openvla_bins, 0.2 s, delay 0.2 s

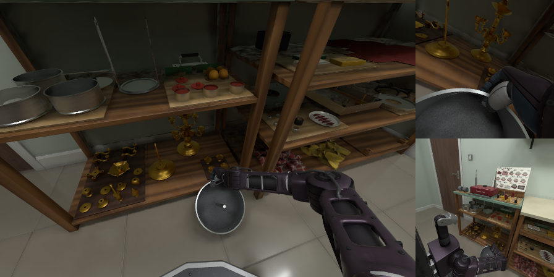R 24 199 738, -30 70 64, -17 -70 69, 2, tips 12 33 102, 16 45 104, 5 50 104, -10 50 102, -23 47 91. Base. Head -2 40. Camera 787, 0 -77 -64

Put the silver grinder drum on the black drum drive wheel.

133 127 106 151 124 135 0 128 127 129 128 128 128 127 128 129 128 127 128 128 128 128 128 128 128 128 128
